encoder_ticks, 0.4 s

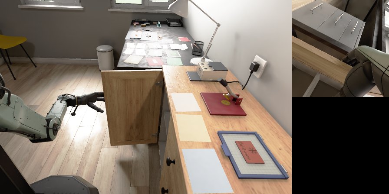R joints -100 25 57 -81 -78 13, 229 589 536, 94 -27 -22, 28 96 0, 108, tips 19 -7 149, 27 119 150, 5 121 150, -16 121 145. Torso joints 323. Camera 476 -320 1251, 2 82 -57, 100 0 3
907,2336,2698,1122,1163,2200,108,19,-7,149,27,119,150,5,121,150,-16,121,145,323

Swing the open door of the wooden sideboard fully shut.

909,2204,2899,1137,1125,2133,108,19,-7,149,27,119,150,5,120,150,-16,120,145,324
